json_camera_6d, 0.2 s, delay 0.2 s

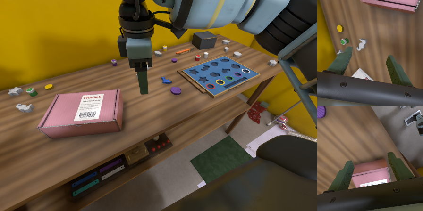R -41 -70 359, 0 67 75, 10 74 -66, 70. L -467 -30 325, -5 29 95, 9 95 -29, 70. Base. Head -24 48. Camera 403, 0 -67 -74
{"right": {"position": [-0.041, -0.070, 0.359], "rotation": [0.995, -0.074, 0.068, 0.100, 0.743, -0.662], "gripper": 0.070}, "left": {"position": [-0.467, -0.030, 0.325], "rotation": [0.995, -0.074, 0.073, 0.092, 0.953, -0.288], "gripper": 0.070}, "base": [0.000, 0.000, 0.000], "head": [-0.418, 0.837]}

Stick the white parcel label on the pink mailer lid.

{"done": true}
